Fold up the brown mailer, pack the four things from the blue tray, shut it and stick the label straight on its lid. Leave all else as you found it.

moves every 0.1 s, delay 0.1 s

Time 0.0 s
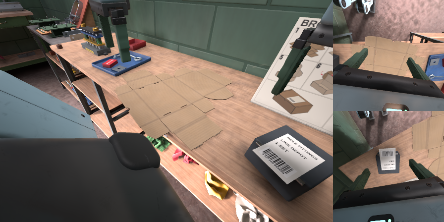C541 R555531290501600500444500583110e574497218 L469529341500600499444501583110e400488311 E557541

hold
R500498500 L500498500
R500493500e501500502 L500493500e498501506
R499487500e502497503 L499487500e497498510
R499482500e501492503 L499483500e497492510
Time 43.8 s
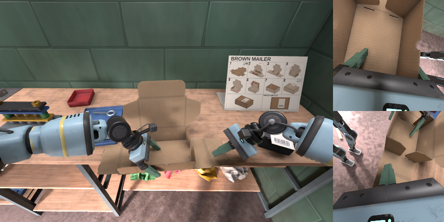C539 R546614328431572498447452570000e631562270 L492626326557582495505491401109e397562290 E500540

R520505498514490496500
R519506497514490496500
R520506497515490496500e510494485
R520507496515490496500e511493483
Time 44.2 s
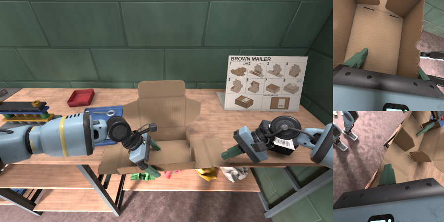C539 R554616327435576505435442549000e636561263 L492626326557582495505491401109e397562290 E500540

R521507496515490496500
R520508495514490496500
R520507496514490496500
R520507496514490497500
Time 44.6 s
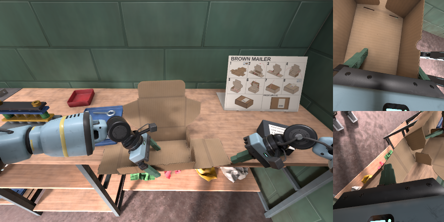C539 R563619325438577513426437525000e640559256 L492626326557582495505491401109e397562290 E500540

R520507496515490497500
R520506496515490496500
R519506496513490496500
R512504498508494498500
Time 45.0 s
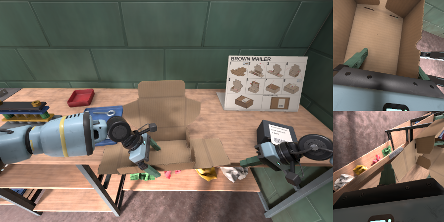C539 R572621322439577521422438500000e643557248 L492626326557582495505491401109e397562290 E500540

R504502501503498499500
R500501502
hold
R498501503498501500510
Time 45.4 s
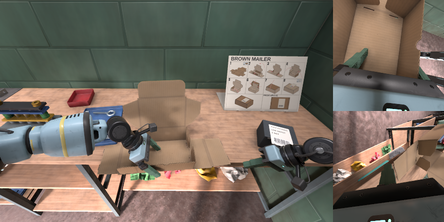C539 R573621322440577522421439496000e644557247 L492626326557582495505491401109e397562290 E500540

R490500511489508498509
R482498519479515496508
R477497523475518495500
R476497523474519496509e476504546
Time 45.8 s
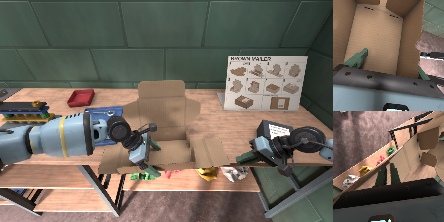C539 R566620328447584512420445525014e638560259 L492626326557582495505491401109e397562290 E500540

R476498522474519499500e473502545
R476498522474519501507
R475498521474519502500
R474498521474519504507
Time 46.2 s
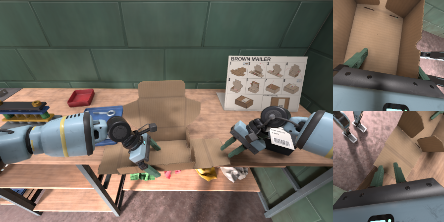C539 R555619337448585493433464564028e626561277 L492626326557582495505491401109e397562290 E500540

R474499521474519506500
R474499521475518508507
R474499520476518510500
R474500520477519511507
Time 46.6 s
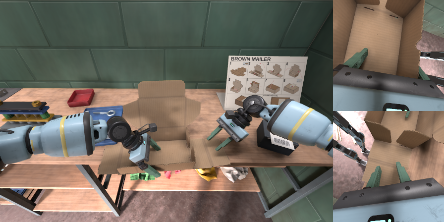C539 R544618345435573478456488589042e611566288 L492626326557582495505491401109e397562290 E500540

R474501521478519513500
R474500522479519515507
R474501522480519516500
R476501521482517515500
